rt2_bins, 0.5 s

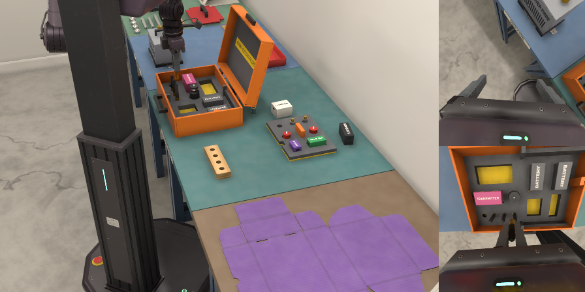R 283 -17 957, 0 -1 -100, -73 -68 0, 12. L 338 337 969, 34 0 -94, 0 -100 0, 110. Base. Camera -1229 -908 1817, 74 36 -57, 42 -91 -3

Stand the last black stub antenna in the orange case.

0 182 182 106 128 128 128 254 128 129 128 128 128 128 0 128 128 128
